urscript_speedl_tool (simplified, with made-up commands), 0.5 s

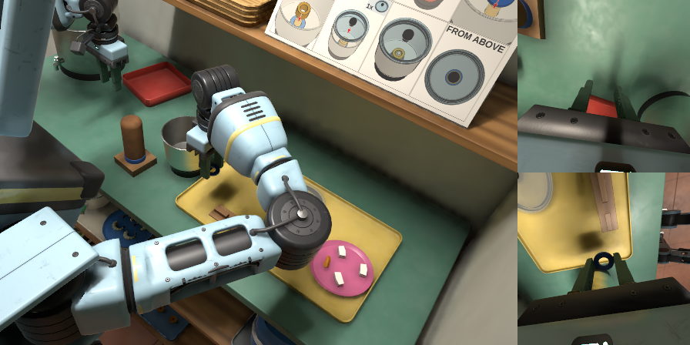R -25 660 661, 1 100 0, -58 1 -81, 35. L -306 657 938, 0 100 0, -77 0 64, 40. Base. Camera 1505, 8 71 70, 99 -12 0

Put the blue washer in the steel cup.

right: speedl(in_tool([-0.183, -0.079, -0.051, 0.00, 0.00, 0.00]), a=5)
right: rq_move(185)
left: speedl(in_tool([0.000, 0.000, 0.000, 0.00, 0.00, 0.00]), a=5)
left: rq_move(163)
set_base([0.000, 0.000, 0.000])
